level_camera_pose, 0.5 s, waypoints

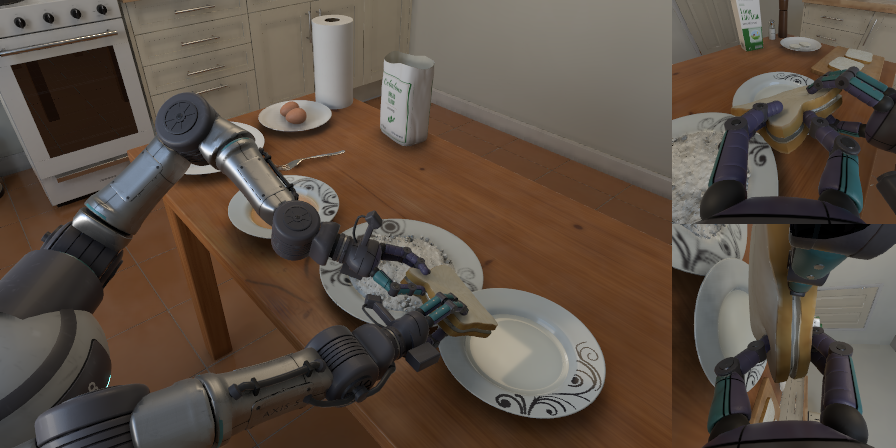R 135 443 397, 82 18 55, 16 -98 10, 14, tips 0 -13 95, 8 12 96, -8 11 96. L 98 426 448, 93 28 -23, -26 4 -97, 22, tips 0 21 96, 8 -6 96, -8 -18 98. Camera 559, -1 60 80, 100 2 0
R534611349582518555516402510014t500500500i500500500m500500500 L525607362593528477474504403022t500500500i500500500m500500500

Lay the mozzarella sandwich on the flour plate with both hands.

R526611359583518552516402509000t500506498i500497499m500496499 L517607373592528473471504404007t500497499i500501500m500506499
